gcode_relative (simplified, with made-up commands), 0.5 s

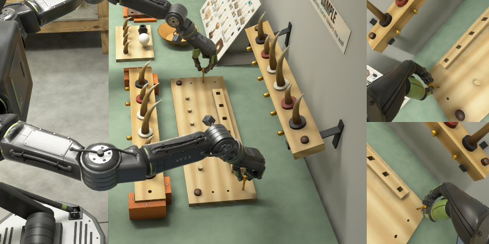R 714 -241 65, -1 0 -100, 97 26 -1, 9, tips 15 34 125, 24 57 126, 6 59 126, -10 40 66, -22 39 60. L 672 272 65, -1 0 -100, -96 27 1, 9, tips 15 -35 124, 24 -57 125, 7 -60 125, -10 -40 66, -22 -39 60. Base. Camera 420 -1076 1089, 10 72 -69, 99 -12 2

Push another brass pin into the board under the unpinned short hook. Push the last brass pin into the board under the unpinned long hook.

T1 G91 G1 X-0.3 Y0.0 Z-2.2 A0.0 B0.0 C0.0 S0.0
T1 M100 (thumb) 0.9 9.6 -3.5
T1 M100 (index) -1.1 -6.4 -2.2
T1 M100 (middle) -0.9 -5.0 -2.8
T1 M100 (ring) 0.0 0.0 -5.0
T1 M100 (little) 1.1 0.9 -4.3
T2 G91 G1 X-0.2 Y-0.2 Z-2.1 A0.0 B0.0 C0.0 S0.0
T2 M100 (thumb) 2.1 -21.1 -9.7
T2 M100 (index) -2.8 10.9 -4.3
T2 M100 (middle) -1.0 10.3 -6.5
T2 M100 (ring) 0.1 0.2 -3.7
T2 M100 (little) 1.0 -1.0 -3.5
